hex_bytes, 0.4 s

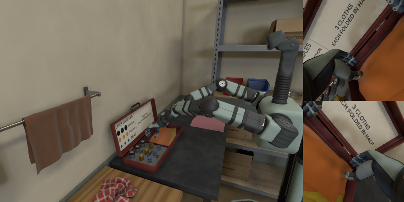R 79 560 1192, -13 99 5, -90 -14 42, 28, tips 12 19 105, 17 59 105, 3 60 105, -11 60 102. L -4 563 1030, -14 99 5, 89 15 -42, 29, tips 12 -18 105, 17 -60 105, 4 -60 106, -10 -60 102. Base. Camera 616, -1 30 95, 100 2 0

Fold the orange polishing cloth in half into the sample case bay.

8037596978867F37EAA6C8008008008008008008008008008008008007ED8B16997777F5806A40800800800800800800800800800800800800800800800
